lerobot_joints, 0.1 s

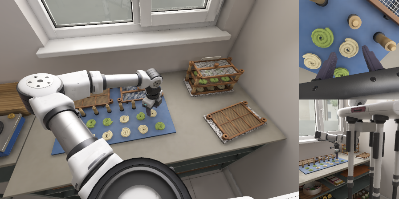R joints -43 99 105 118 89 73 61, 656 -101 809, 0 0 -100, 71 -70 0, 57. Torso joints 615. Base. Head -10 50. Camera 246 -13 1402, 63 -11 -77, -18 -98 0
{"j1.pos": -42.9, "j2.pos": 98.6, "j3.pos": 105.3, "j4.pos": 117.6, "j5.pos": 89.0, "j6.pos": 72.5, "j7.pos": 61.4, "grip.pos": 52, "t1.pos": 615.1, "forward.pos": 0.0, "left.pos": 0.0, "turn_left.pos": 0.0, "pan.pos": -10.1, "tilt.pos": 50.3}

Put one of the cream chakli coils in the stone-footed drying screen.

{"j1.pos": -42.6, "j2.pos": 98.0, "j3.pos": 106.3, "j4.pos": 117.3, "j5.pos": 89.9, "j6.pos": 71.9, "j7.pos": 55.5, "grip.pos": 52, "t1.pos": 615.1, "forward.pos": -0.1, "left.pos": 0.0, "turn_left.pos": 0.0, "pan.pos": -10.1, "tilt.pos": 50.3}
